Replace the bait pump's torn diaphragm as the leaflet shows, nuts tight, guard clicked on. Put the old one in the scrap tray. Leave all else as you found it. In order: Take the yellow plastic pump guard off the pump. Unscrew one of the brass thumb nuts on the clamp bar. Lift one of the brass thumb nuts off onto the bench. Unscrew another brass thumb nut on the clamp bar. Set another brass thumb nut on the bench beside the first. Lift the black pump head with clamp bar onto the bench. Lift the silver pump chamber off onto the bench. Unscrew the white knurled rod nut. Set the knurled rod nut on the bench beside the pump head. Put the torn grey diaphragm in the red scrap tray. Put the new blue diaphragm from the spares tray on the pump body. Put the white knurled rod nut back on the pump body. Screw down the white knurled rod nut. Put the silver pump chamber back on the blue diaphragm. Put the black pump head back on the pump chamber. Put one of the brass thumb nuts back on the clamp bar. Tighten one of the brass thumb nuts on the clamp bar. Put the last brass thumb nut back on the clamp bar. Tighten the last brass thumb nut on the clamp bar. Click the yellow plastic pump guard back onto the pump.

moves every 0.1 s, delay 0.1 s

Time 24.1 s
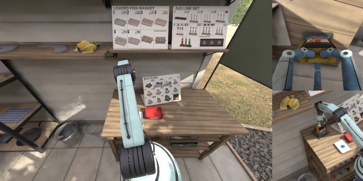C538 R478646444500600500405500531018t500483633i514508633m483509633e485558360 E410538

Rt500505496i491495493m511494493
hold
Ri493498496
R500498500
R500497500
R500495500t500505497i494499496m511494493
R500493500t500506496i492498495m512493492
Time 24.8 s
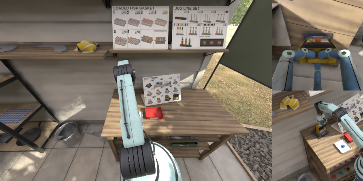C538 R478646444500600500405500531014t500484631i511504630m484509632e485559360 E410538

R500490500i491498494m514492491
R500492499t500503498i495500497m510494493
R500492500
R500492500i495501498
R501495500t500504498i494501497m511493493
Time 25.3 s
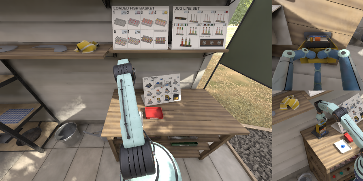C538 R478642444500600500405500531013t500485631i511502629m484509632e485557359 E410538

Rt500505497i493501496m512492492
R500500500t500506496i491500495m513491491
Rm514491490
R500500498m513491491
R502499489t500504497i493502497m512492492
